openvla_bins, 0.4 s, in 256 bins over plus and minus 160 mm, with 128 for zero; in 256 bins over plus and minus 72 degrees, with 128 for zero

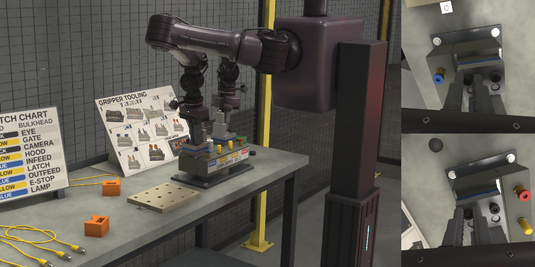R 87 -26 2132, -8 98 20, 66 20 -72, 12. L -17 21 1947, 5 95 30, -62 -21 76, 12. Base. Camera 657, 1 -97 -25

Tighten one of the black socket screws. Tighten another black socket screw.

128 128 129 128 142 131 62 128 128 129 128 142 132 63 128 128 128
